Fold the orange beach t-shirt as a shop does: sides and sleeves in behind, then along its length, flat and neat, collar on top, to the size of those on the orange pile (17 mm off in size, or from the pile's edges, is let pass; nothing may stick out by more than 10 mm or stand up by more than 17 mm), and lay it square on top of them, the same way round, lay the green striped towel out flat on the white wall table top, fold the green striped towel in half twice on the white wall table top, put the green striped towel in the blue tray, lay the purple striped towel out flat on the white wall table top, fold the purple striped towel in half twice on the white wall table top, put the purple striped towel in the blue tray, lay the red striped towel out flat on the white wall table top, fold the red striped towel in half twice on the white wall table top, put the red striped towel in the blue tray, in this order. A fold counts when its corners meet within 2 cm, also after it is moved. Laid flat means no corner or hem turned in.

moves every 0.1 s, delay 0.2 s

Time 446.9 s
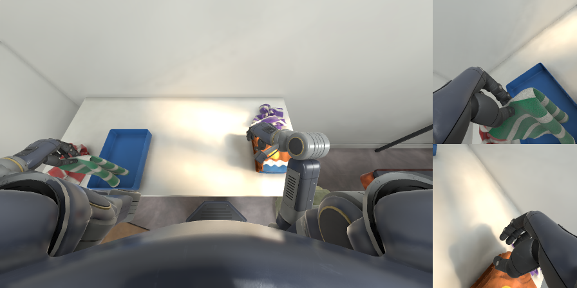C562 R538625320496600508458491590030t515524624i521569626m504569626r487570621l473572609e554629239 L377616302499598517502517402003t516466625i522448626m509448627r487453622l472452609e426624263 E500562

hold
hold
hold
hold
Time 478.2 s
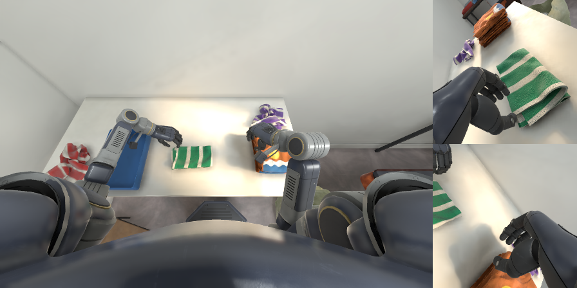C562 R538625320496600508458491590030t515524624i521569626m504569626r487570621l473572609e554629238 L446664338509600500400509500034t515478624i521429625m504428625r488428622l472426609e405613266 E500562

Lt515495501i501488501m500495502r500499500
Lt540474493i502467497m500475504r499488502l499496500
Lt550454477i504445484m500450499r498470501l494482497
Lt534441461i504448476m500439485r496442485l491467489
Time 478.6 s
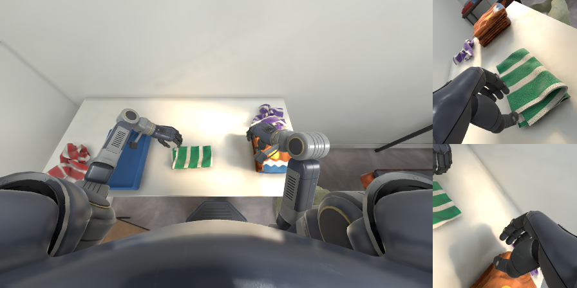C562 R538625320496600508458491590030t515524624i521569626m504569626r487570621l473572609e554629238 L446664338509600500400509500037t525475625i521421626m504425627r488427622l472426609e405613266 E500562

Lt497441456m500453479r496445476l490461480
Lt491464471i502487489m501475483r498469482l494471480
Lt491485487i501493493m501489491r499489491l499491492
Lt497499500i497506506m500501501r499497497l500500499
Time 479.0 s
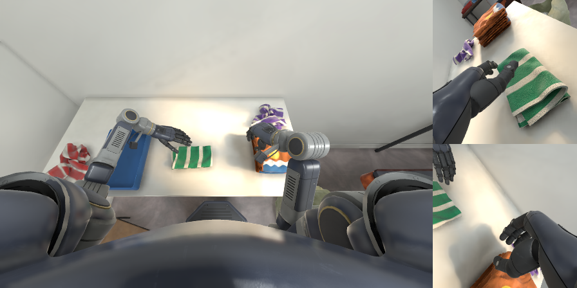C562 R538625320496600508458491590030t515524624i521569626m504569626r487570621l473572609e554629238 L446664338509600500400509500030t565405580i526363603m504357612r483365606l461386594e405613266 E500562

Lt497513509i491536524m499539518r500521514l500507505
Lt489527514i491570527m500587505r503568515l505540512
Lt478539508i496579514m502591467r507593482l513571492
Lt467544495i499551501m502556449r506568452l514564465
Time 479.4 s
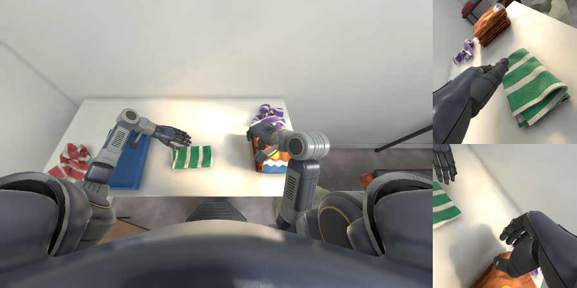C562 R538625320496600508458491590030t515524624i521569626m504569626r487570621l473572609e554629238 L446664338509600500400509500010t556406582i520383619m504379623r483375612l462388597e405613266 E500562

Lt477531494r504528453l504533459
Lt488515495i500504499
Lt495503498i500503499l503501493
L500500499t498502499i500504499r500500498l501500495
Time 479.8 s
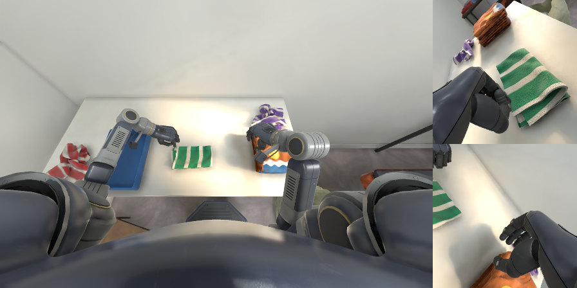C562 R538625320496600508458491590030t515524624i521569626m504569626r487570621l473572609e554629238 L446664338509600500400509500000t525452582i516446626m506456576r490459570l476461566e405613266 E500562

L498502496501500501500t498502499i500503499
L495504494500500502500i500502499
L493506491500500503500
L491509489500500504500
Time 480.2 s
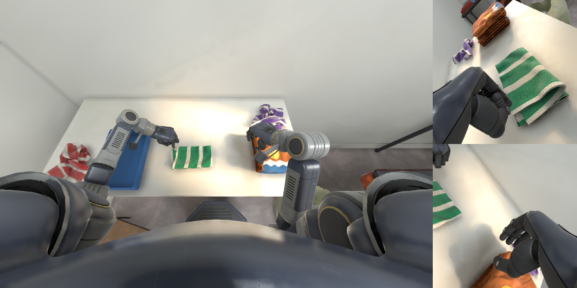C562 R538625320496600508458491590030t515524624i521569626m504569626r487570621l473572609e554629238 L445664337508600500400508500000t522455580i517452625m506456575r490460566l477462560e405613266 E500562

L491513489500500504500
L492514490500500504500
L495516493
L498516496500500502500e500501499
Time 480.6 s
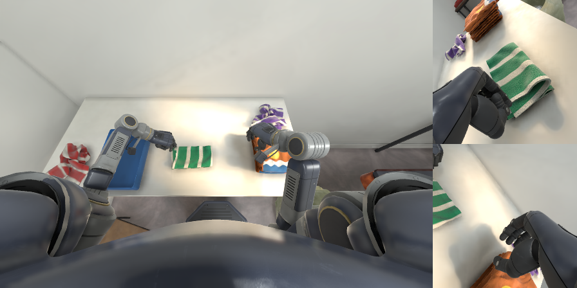C562 R538625320496600508458491590030t515524624i521569626m504569626r487570621l473572609e554629238 L441669333502600500400502500000t521455580i517452624m506456575r490460566l477462560e405614262 E500562

L499516498
L500514499
L501512499
L501509499
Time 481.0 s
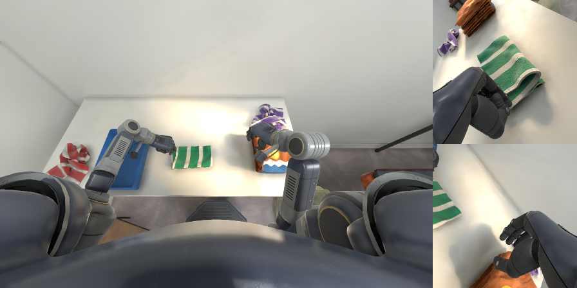C562 R538625320496600508458491590030t515524624i521569626m504569626r487570621l473572609e554629239 L439676332500600500400500500000t521455580i517452624m506456575r490460566l477462560e406615261 E500562

hold
hold
hold
L501501499
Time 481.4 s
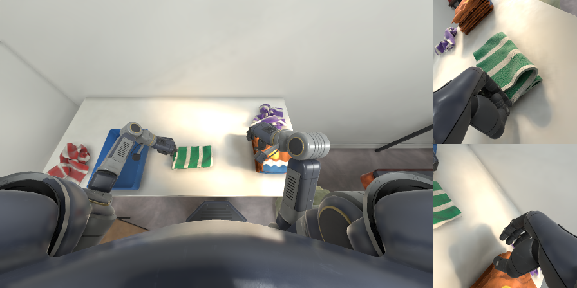C562 R538624320496600508458491590030t515524624i521569626m504569626r487570621l473572609e554629239 L439680332500600500400500500000t521455580i517452624m506456575r490460566l477462560e407615261 E500562

L503502499i500501500
L504502501
L503501502
L502500505
L502500507i500499500
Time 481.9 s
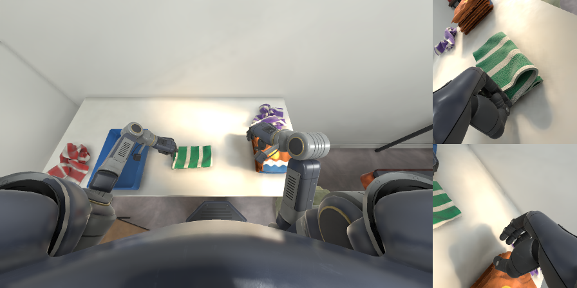C562 R538625320496600508458491590030t515524624i521569626m504569626r487570621l473572609e554629239 L440680332500600500400500500000t521455580i517453624m506456575r490460566l477462560e408616261 E500562

L502500507
L502500507i500498501
L502499506
L501499504
